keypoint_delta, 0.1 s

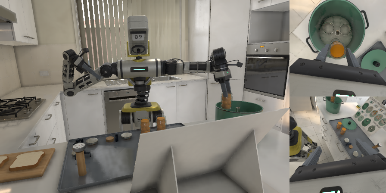R -292 121 1107, 77 56 -31, -8 -40 -91, 110. L 422 233 973, 20 97 -17, -62 -1 -78, 53. Base. Camera 430, -1 23 97, 100 4 0

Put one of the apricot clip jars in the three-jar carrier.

R500500500 L499536500506500508494500492 B500500500
